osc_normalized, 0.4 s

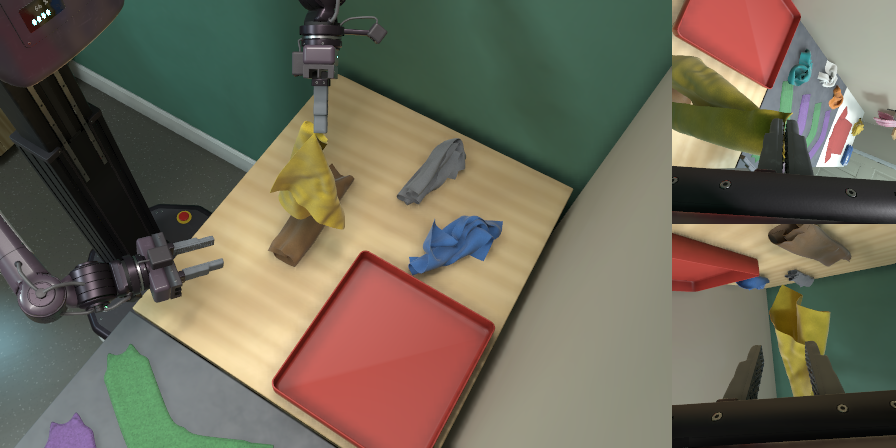R 389 -84 975, 52 82 -24, -84 54 0, 40. L 492 123 1195, 39 -63 -67, 29 -60 74, 2. Base. Camera 817 -381 1957, -24 42 -88, 85 53 2

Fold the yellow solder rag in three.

[0.000, 0.000, 0.000, 0.000, 0.000, 0.000, 0.28, 0.000, 0.000, 0.000, 0.000, 0.000, 0.000, 1.00, 0.000, 0.000, 0.000]
